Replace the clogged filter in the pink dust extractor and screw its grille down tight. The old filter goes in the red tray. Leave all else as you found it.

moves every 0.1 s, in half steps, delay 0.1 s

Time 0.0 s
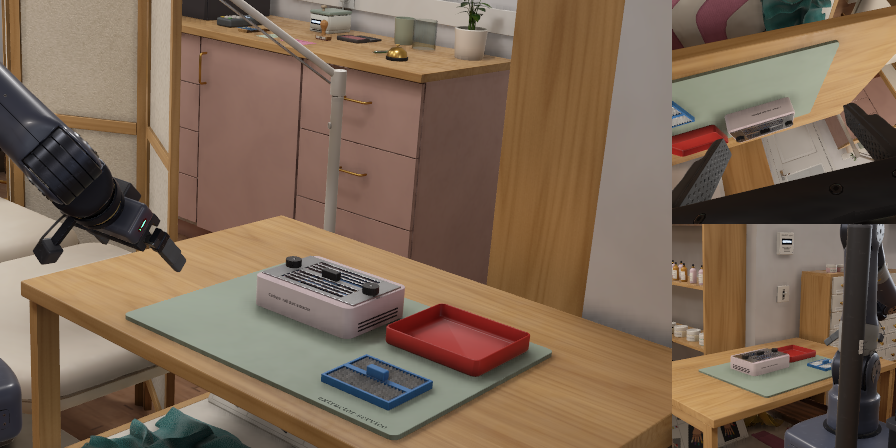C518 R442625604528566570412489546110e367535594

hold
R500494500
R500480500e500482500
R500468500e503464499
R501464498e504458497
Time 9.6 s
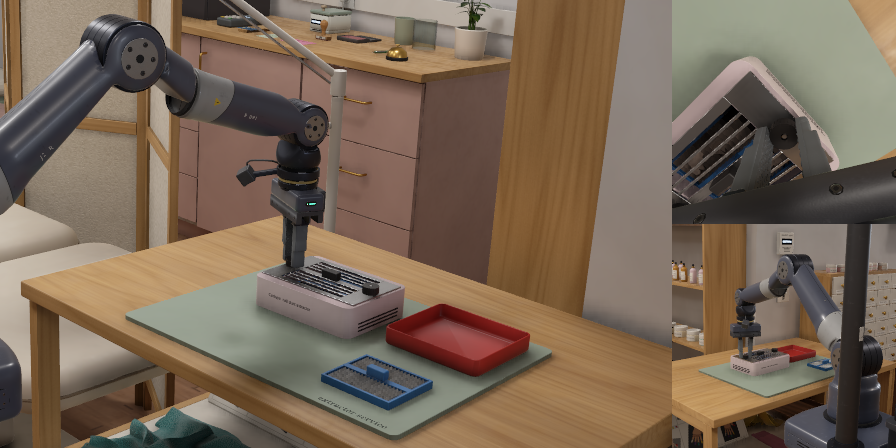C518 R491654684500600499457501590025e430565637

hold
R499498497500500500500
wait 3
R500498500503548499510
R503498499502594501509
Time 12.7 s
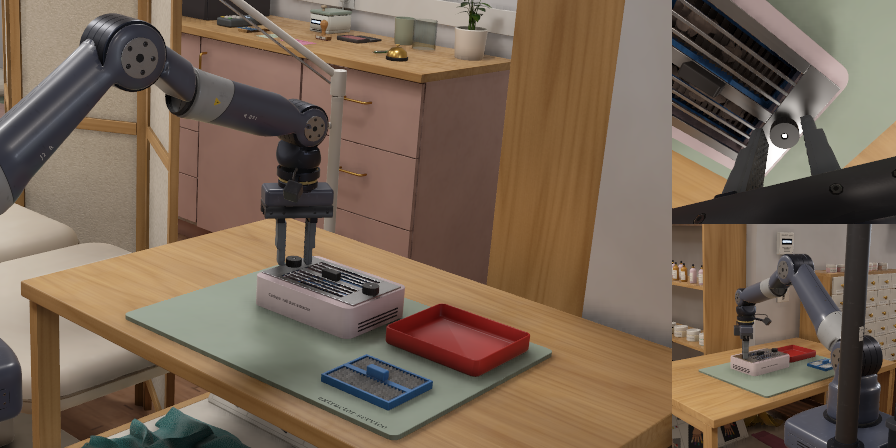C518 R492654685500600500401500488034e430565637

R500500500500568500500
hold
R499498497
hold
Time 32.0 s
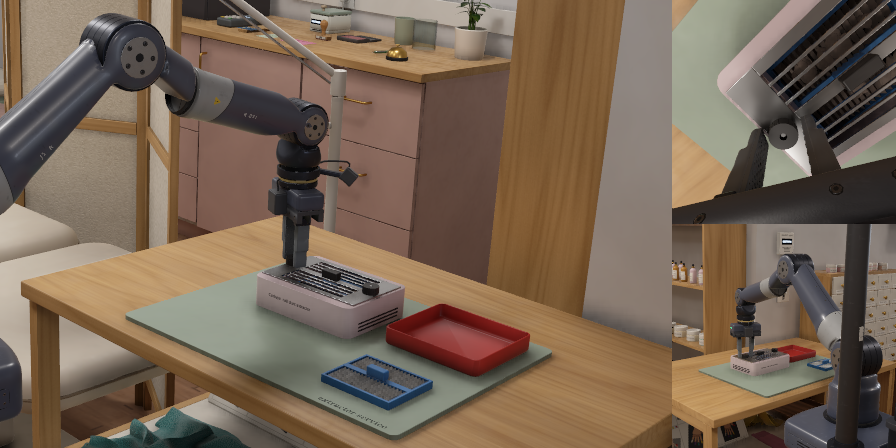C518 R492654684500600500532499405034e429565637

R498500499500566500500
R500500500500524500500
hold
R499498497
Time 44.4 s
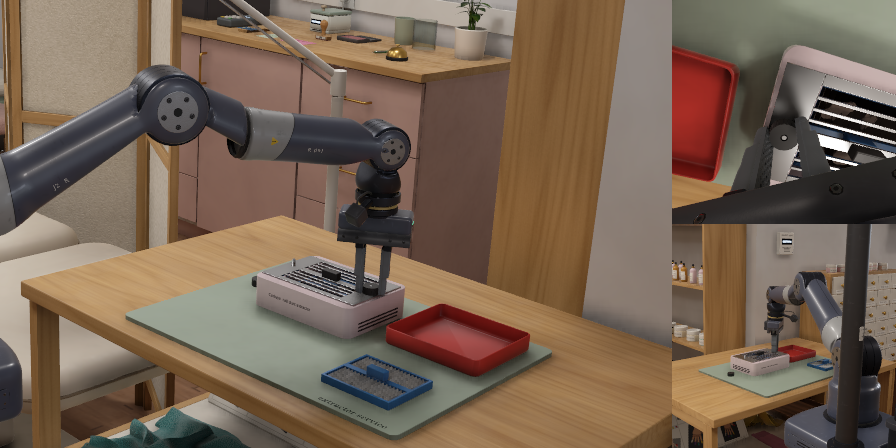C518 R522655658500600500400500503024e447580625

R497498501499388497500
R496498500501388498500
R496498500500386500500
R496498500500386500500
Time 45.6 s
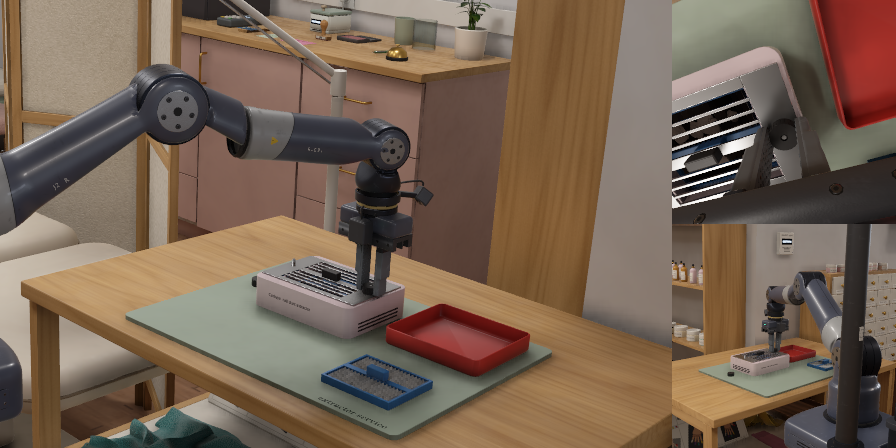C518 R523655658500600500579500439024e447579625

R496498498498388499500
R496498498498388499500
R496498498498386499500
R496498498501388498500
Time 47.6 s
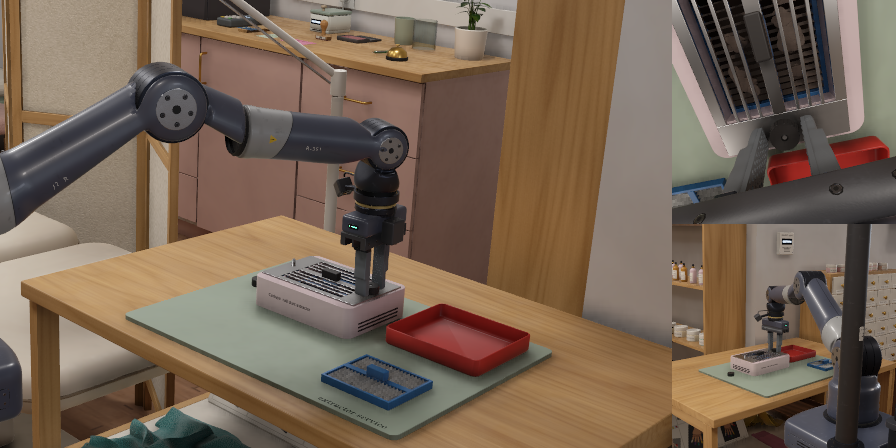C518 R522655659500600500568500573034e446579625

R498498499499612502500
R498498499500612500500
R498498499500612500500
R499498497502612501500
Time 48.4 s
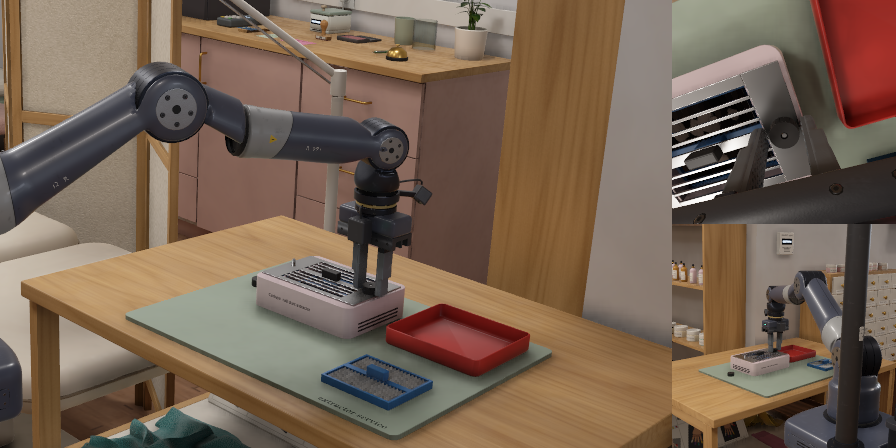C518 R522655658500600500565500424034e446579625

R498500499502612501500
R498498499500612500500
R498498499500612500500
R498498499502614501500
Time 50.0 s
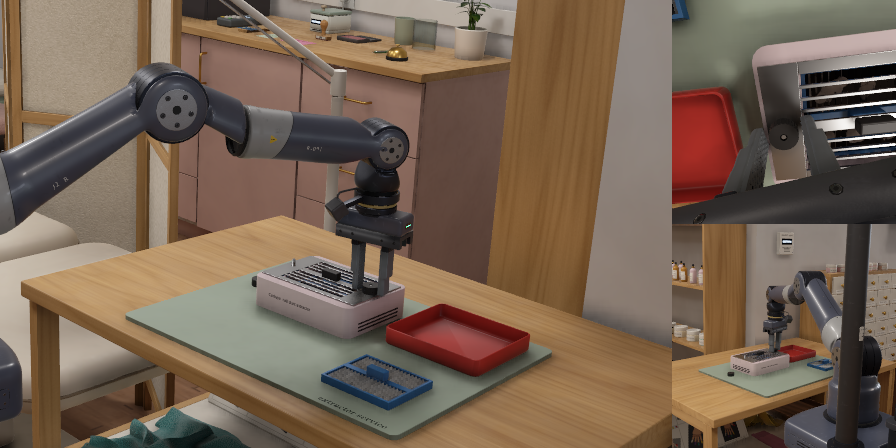C518 R522655658500600500414500551034e446579625

hold
hold
hold
R498500499502492501500
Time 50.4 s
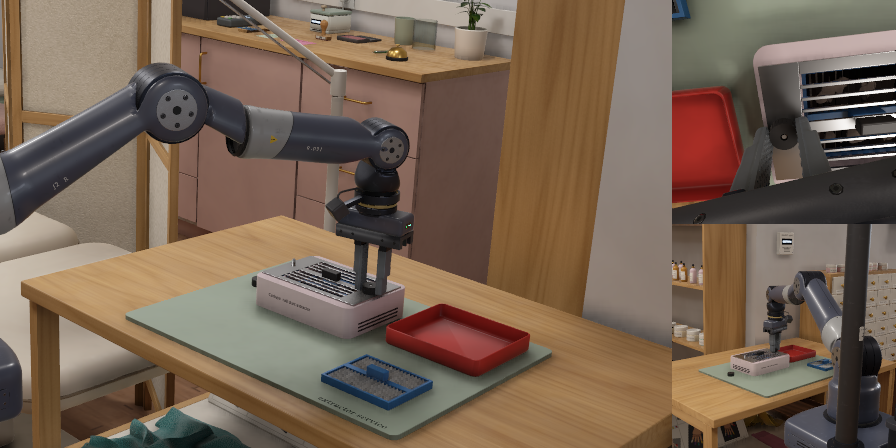C518 R522655658500600500414500550025e446579625

R498498499500454500500
R498498499500412500500
R498498499500392500500
R497498501500388500500
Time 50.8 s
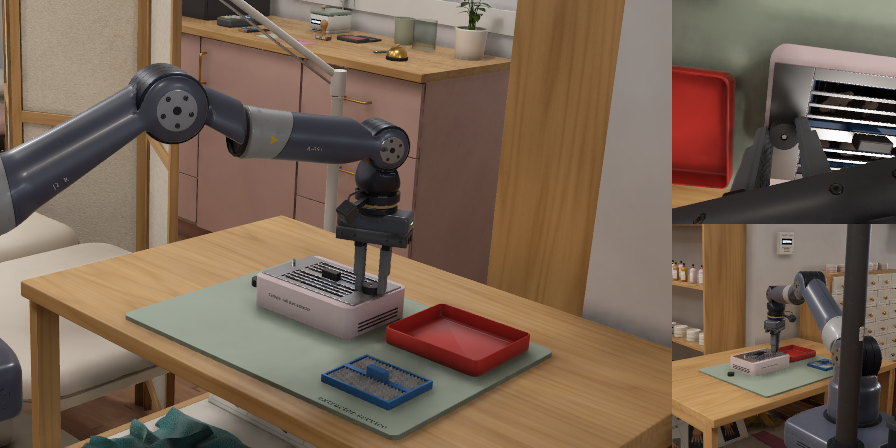C518 R522655658500600500402500519024e447579625

R497498501500388500500
R497498501501386498500
R496498500501388498500
R496498500501388498500
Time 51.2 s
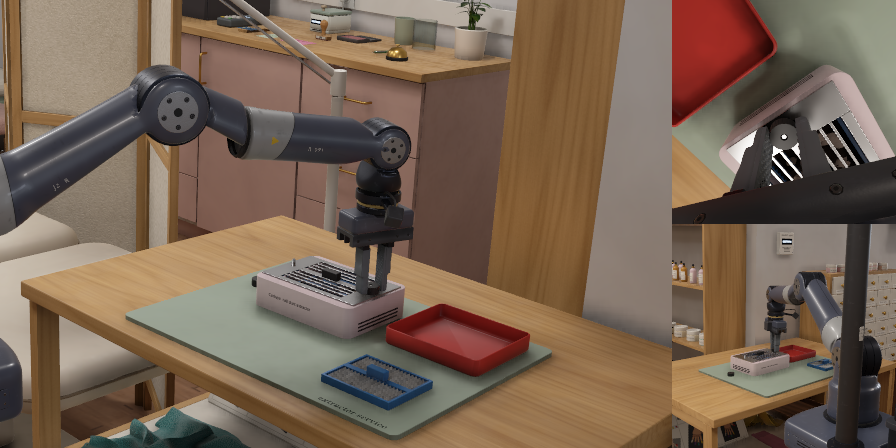C518 R523654658500600500420499440024e447580625

R496498500500388500500
R496498498500386500500
R496498498500388500500
R496498498501388498500
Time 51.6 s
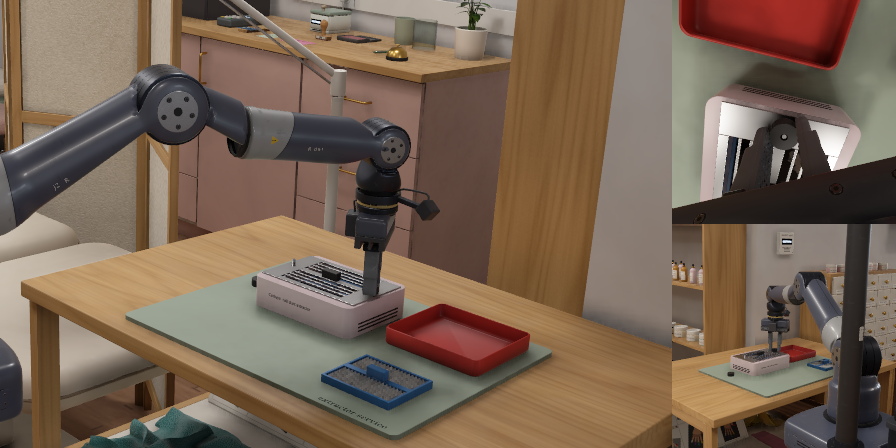C518 R523654658500600500491500400024e447579625

R496498498501386498500
R496498498498388499500
R496498498498388499500
R496498498498388499500
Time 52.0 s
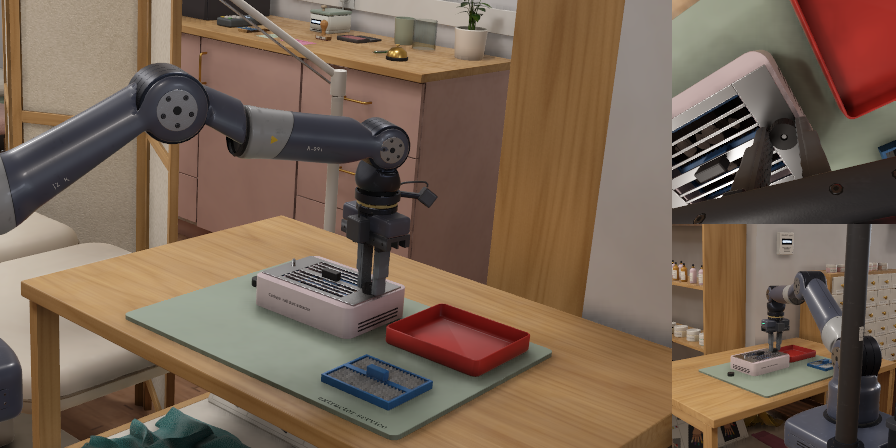C518 R523654658500600500568500427024e447579625

R496498498498388499500
R496498498499388497500
R496498498499386497500
R496498498499386497500
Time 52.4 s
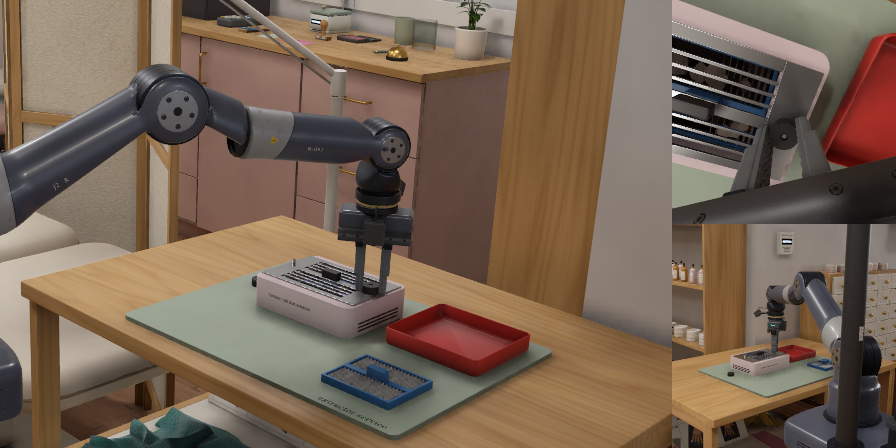C518 R522654659500600500600500501024e447579625

R497498496499388497500
R497498496499388497500
R498498499501388498500
R498498499500386500500
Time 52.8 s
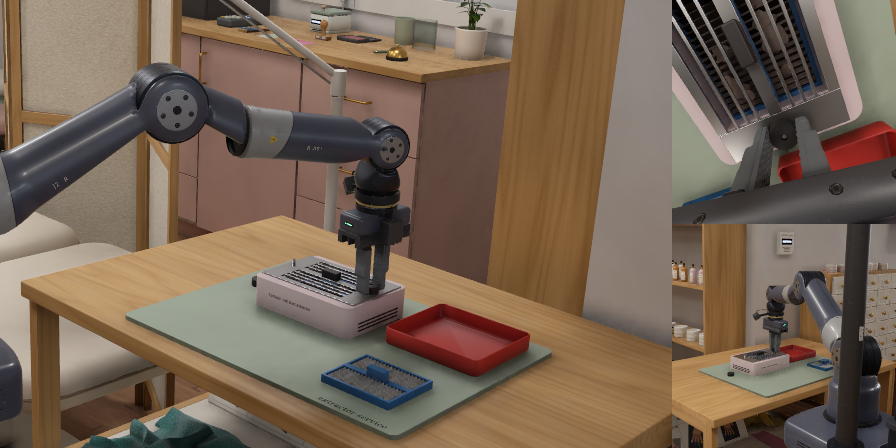C518 R522654658500600500566500575024e446579625

R498498499500386500500
R498498499501394498500
R498498499501434498500
hold
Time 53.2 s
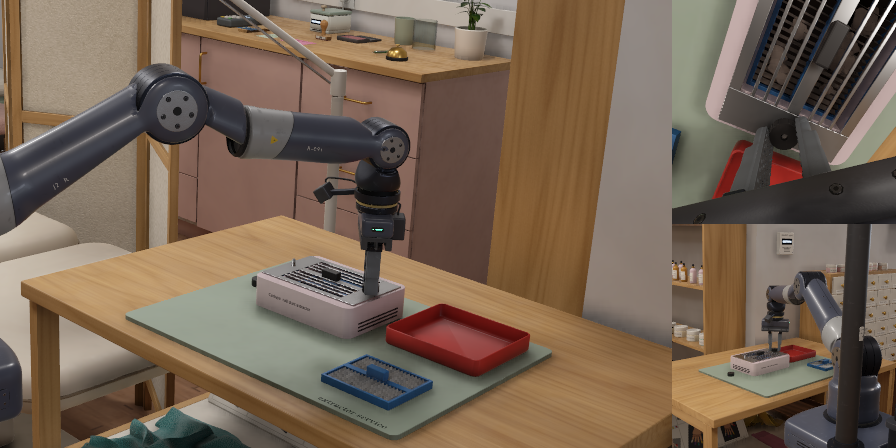C518 R522654658500600500489500599024e447579625

R498498499500496500500
hold
hold
R498498499500548500510
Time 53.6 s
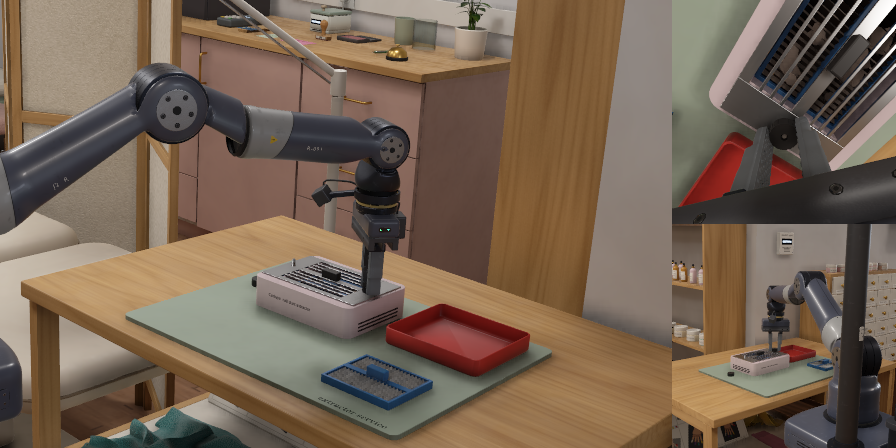C518 R522654658500600500479500598024e447579625

R498498499500594500500
R498498499500612500500
R498498499500610500500
R498498499502612501500
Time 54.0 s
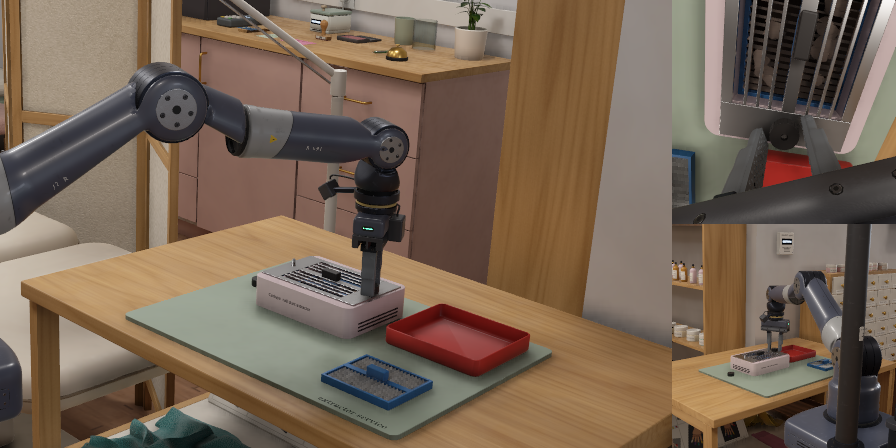C518 R522654658500600500533500594034e446579625

R498498499502612501500
R499498497499614502500
R499500497499614502500
R498500499500612500500
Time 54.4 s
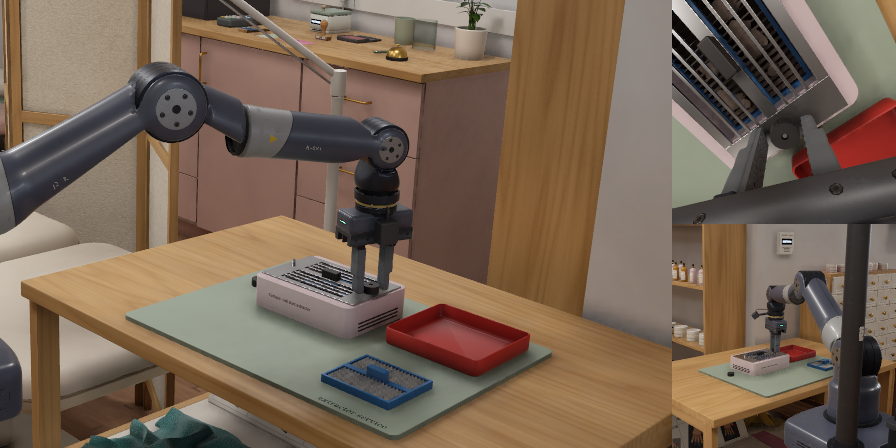C518 R522654658500600500592500538034e446579625

R498498499500612500500
R498498499502612501500
R498500499502612501500
R498498499500612500500
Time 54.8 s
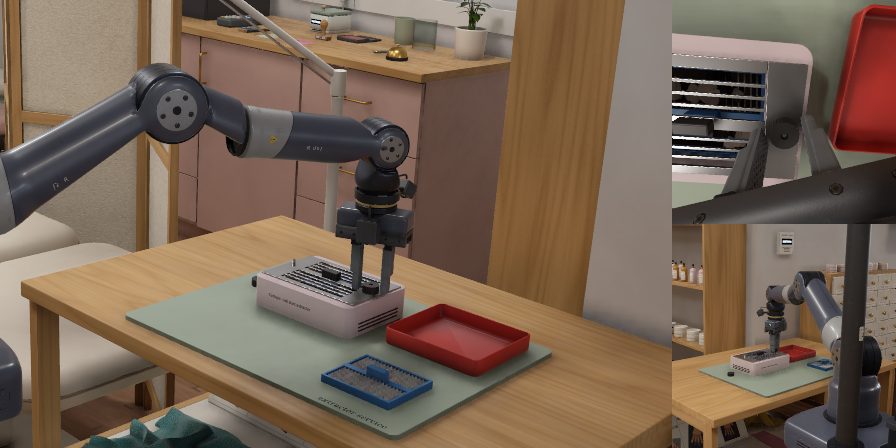C518 R522654658500600500590500457034e447579625

R498498499500612500500
R498498499502612501500
R498498499502614501500
R498498499500612500500
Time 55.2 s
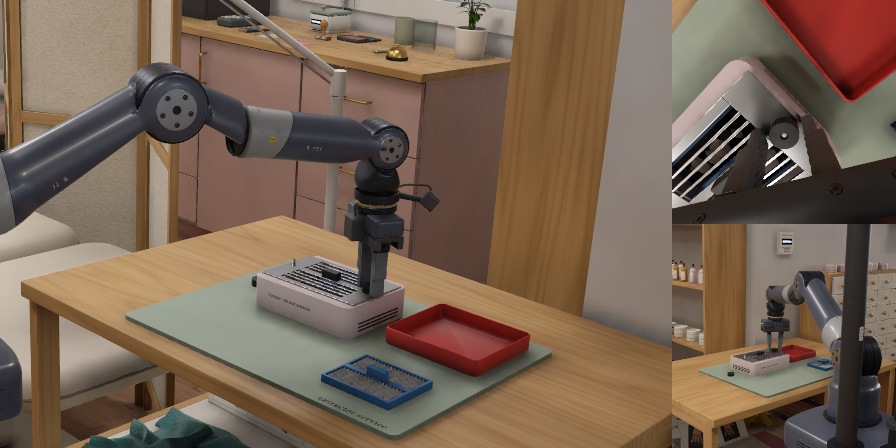C518 R522654658500600500529500404034e446579625

R498500499500612500500
R498500499502614501500
R499498497502614501500
R499498497500612500500
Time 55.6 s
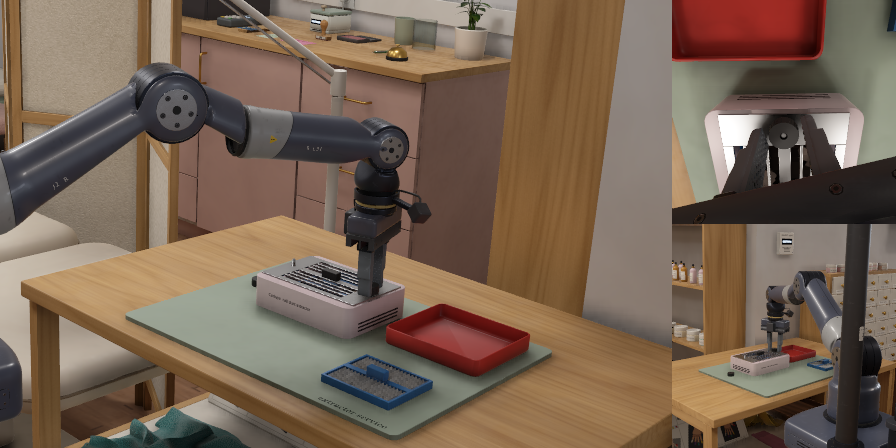C518 R522655658500600500448500414034e446579625

R498498499500612500500
R497500501502612501500
R498498499502614501500
R499498497500612500500
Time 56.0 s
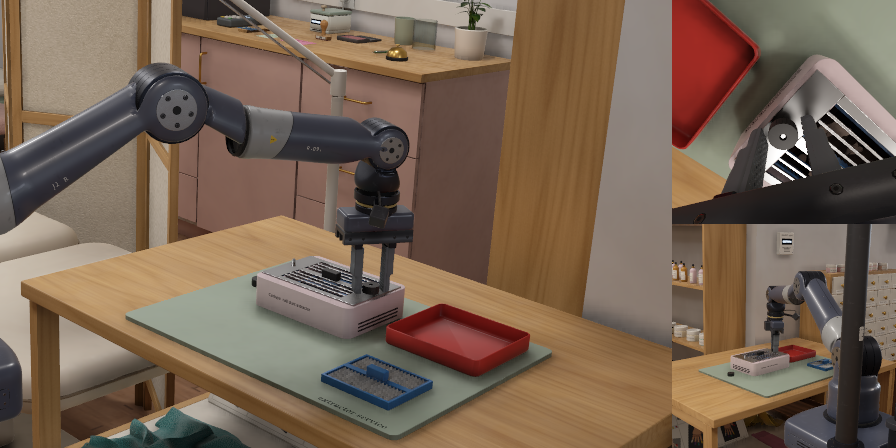C518 R522655658500600500402500481034e446579625

R498498499500604500500
R498498499500566500500
R498498499
hold
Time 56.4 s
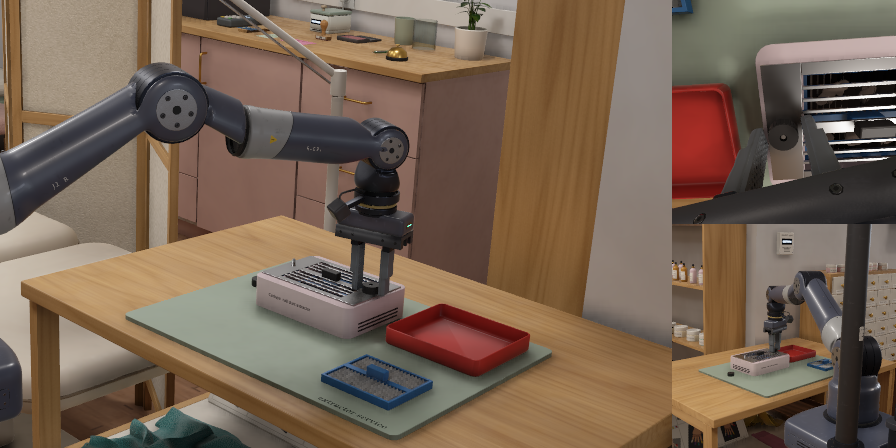C518 R522655658500600500413500549034e446579625

hold
R498498499500500500466
hold
hold
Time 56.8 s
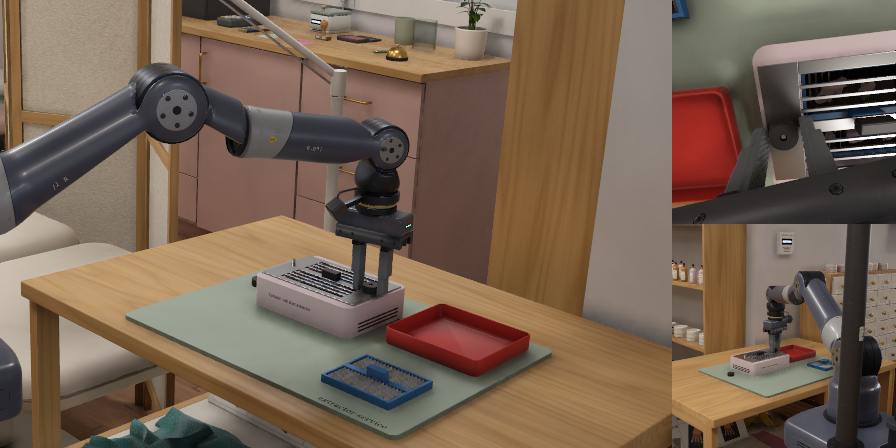C518 R522655658500600500414500550027e446579625

hold
hold
hold
R498500499500474500500
R498498499500430500500
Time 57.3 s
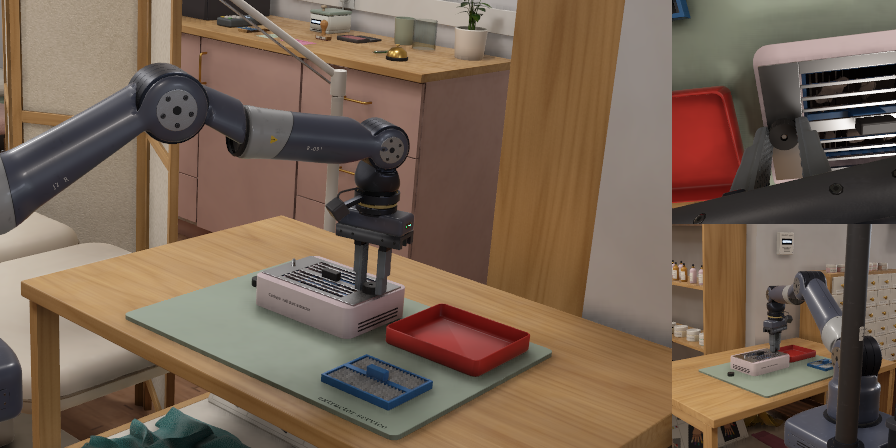C518 R522655658500600500413500549025e446579625

R498498499500400500500
R498498499500388500500
R498498499500386500500
R498498499500388500500
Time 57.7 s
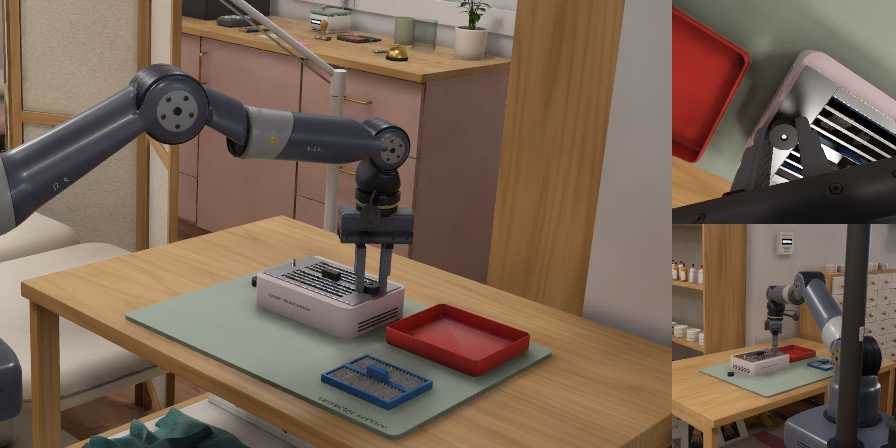C518 R522654658500600500403500478025e447579625

R496498498500386500500
R496498498500388500500
R496498498499388497500
R496498498499388497500
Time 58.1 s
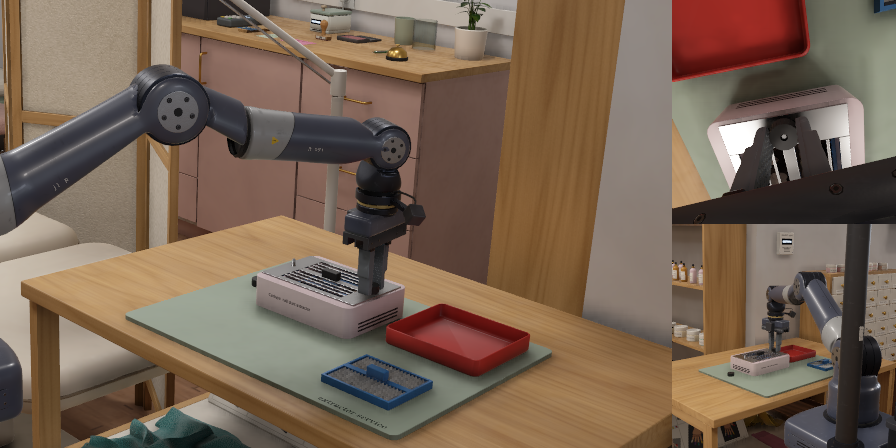C518 R523654658500600500451500413025e447580625

R496498498500388500500
R496498498500388500500
R496498498500388500500
R496498498498388499500
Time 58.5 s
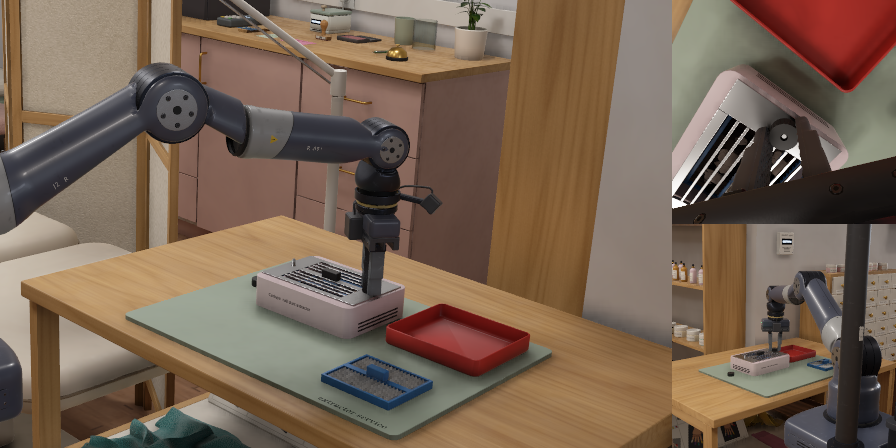C518 R523654658500600500532500405025e446579625

R496498498498388499500
R496498498498386499500
R496498498498386499500
R496498498498386499500
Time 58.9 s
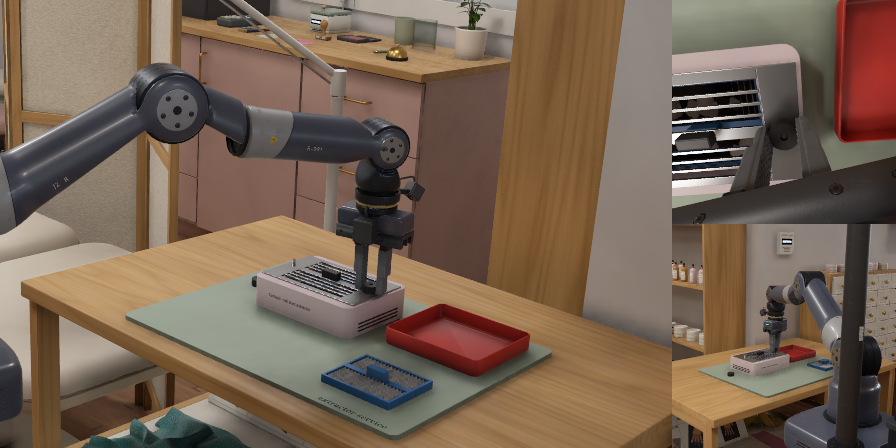C518 R522654658500600500592500461025e446579625

R496498498499388497500
R496498498499388497500
R496498498499386497500
R498498499499388497500
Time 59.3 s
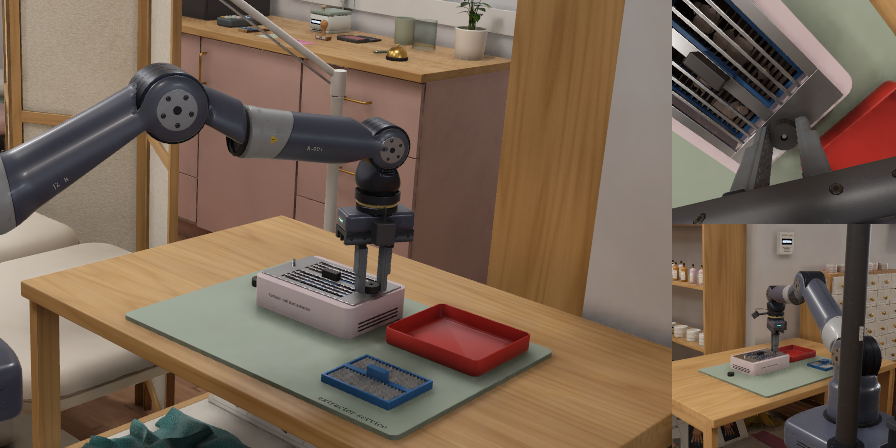C518 R522654658500600500591500542025e447579625

R498498499499388497500
R498498499499386497500
R498498499501386498500
R498498499501388498500
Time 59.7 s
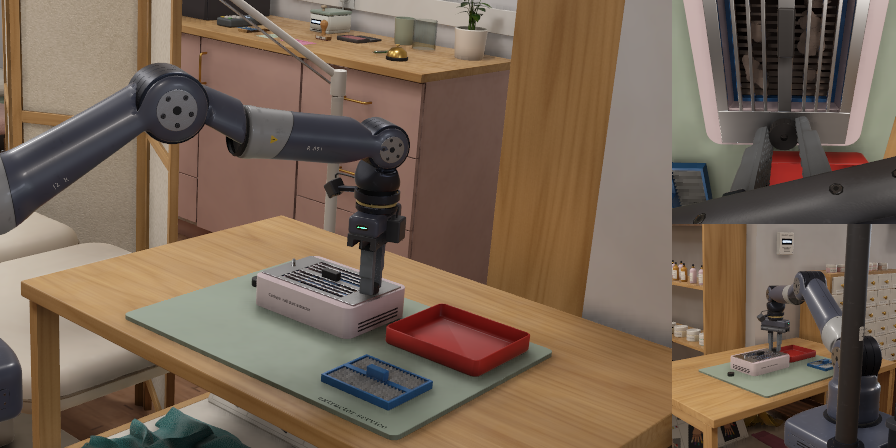C518 R522654658500600500529500596025e447579625

R498498499501414498500
R498498499500456500500
hold
hold
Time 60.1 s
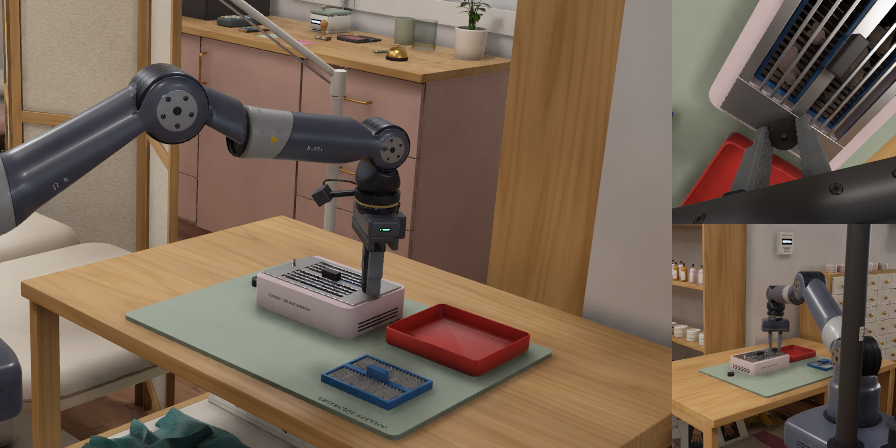C518 R522654658500600500479500598025e447579625

R498498499500546500510
R498498499500594500509
R498498499500612500500
R498498499500612500500
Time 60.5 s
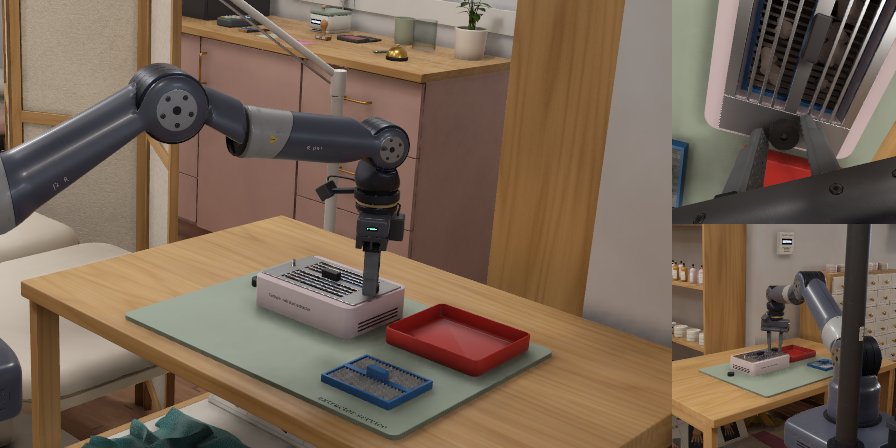C518 R522654658500600500523500597034e446579625

R498498499502612501500
R498498499502612501500
R499498497500612500500
R499498497500612500500
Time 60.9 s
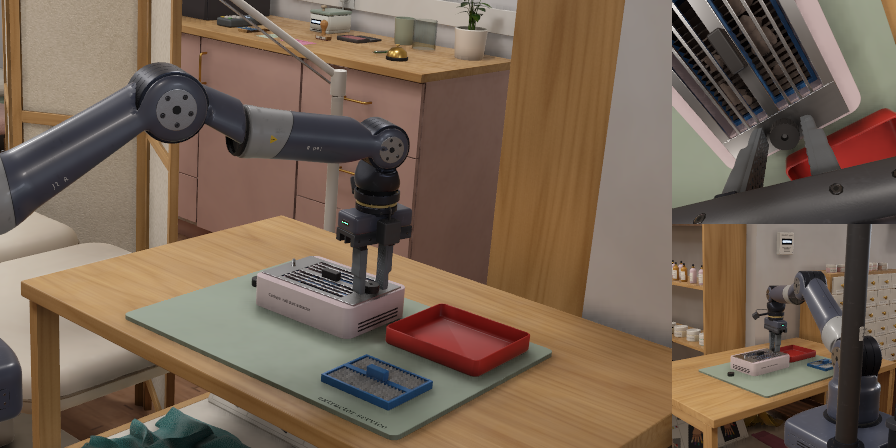C518 R522654658500600500587500549034e446579625

R498498499500614500500
R498498499500614500500
R498498499502614501500
R498498499502614501500
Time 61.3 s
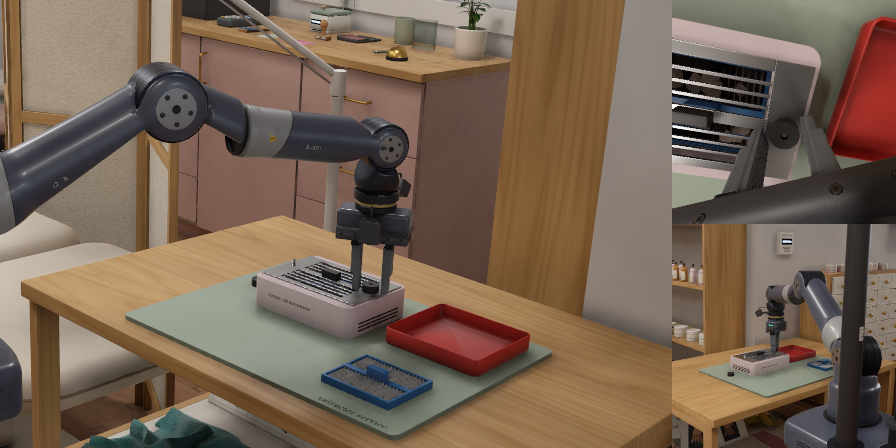C518 R522654658501600499595499467034e446579626

R498498499500612500500
R498500499500612500500
R498500499502612501500
R499498497502614501500
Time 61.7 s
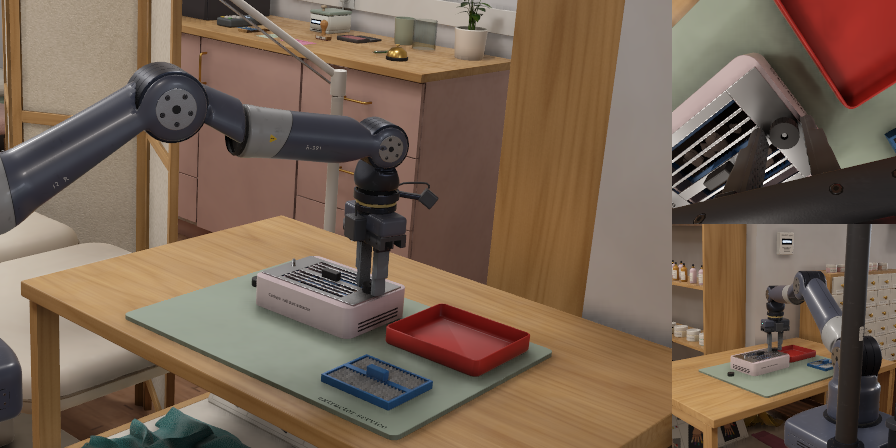C518 R522654658500600499539499408034e446579626

R498498499502612501500
R498498499500612500500
R498498499500612500500
R498498499502612501500
